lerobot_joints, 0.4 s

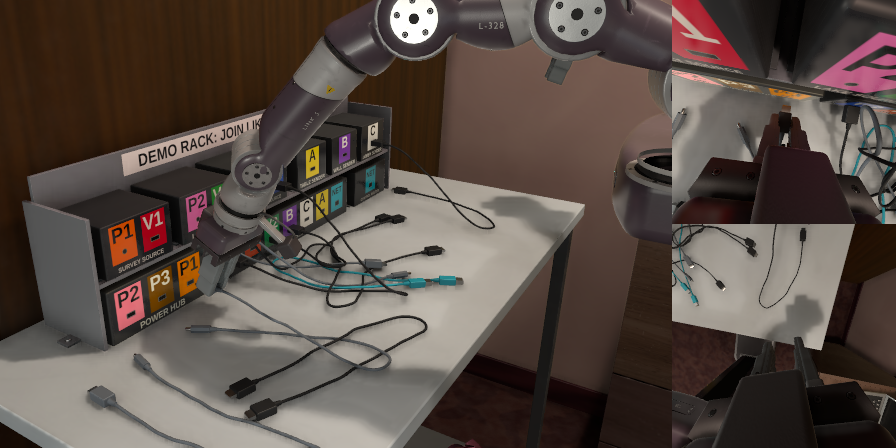R joints 32 -4 13 130 25 33 -73, 333 -299 293, 27 11 -96, 35 -94 -1, 29. L joints 17 66 15 59 26 18 -42, 642 339 48, 43 -1 -91, -1 -100 0, 16. Torso joints 841. Base. Camera 38 977 490, 48 -79 -38, -85 -52 1
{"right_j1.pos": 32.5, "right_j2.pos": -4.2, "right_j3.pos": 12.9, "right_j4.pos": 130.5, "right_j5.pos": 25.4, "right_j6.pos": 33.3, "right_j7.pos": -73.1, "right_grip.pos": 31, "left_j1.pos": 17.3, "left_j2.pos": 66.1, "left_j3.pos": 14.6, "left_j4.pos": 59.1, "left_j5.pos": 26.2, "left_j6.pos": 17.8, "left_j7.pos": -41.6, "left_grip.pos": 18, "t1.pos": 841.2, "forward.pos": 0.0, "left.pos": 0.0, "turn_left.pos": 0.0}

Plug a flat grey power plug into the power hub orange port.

{"right_j1.pos": 32.5, "right_j2.pos": -4.2, "right_j3.pos": 12.9, "right_j4.pos": 130.5, "right_j5.pos": 25.4, "right_j6.pos": 33.3, "right_j7.pos": -73.1, "right_grip.pos": 31, "left_j1.pos": 17.1, "left_j2.pos": 69.9, "left_j3.pos": 11.4, "left_j4.pos": 55.4, "left_j5.pos": 22.4, "left_j6.pos": 20.5, "left_j7.pos": -37.4, "left_grip.pos": 0, "t1.pos": 841.2, "forward.pos": 0.1, "left.pos": 0.0, "turn_left.pos": 0.0}
